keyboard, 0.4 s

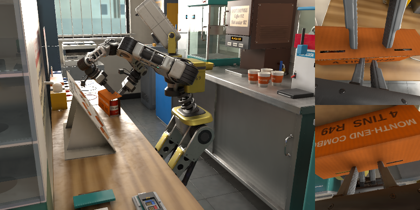R -264 389 1617, 58 77 28, -43 0 90, 44. L -233 435 1629, -66 74 -12, -18 0 98, 14. Base. Camera 505, 0 28 96, 100 1 0

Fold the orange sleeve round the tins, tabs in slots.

R> f10 L> x1
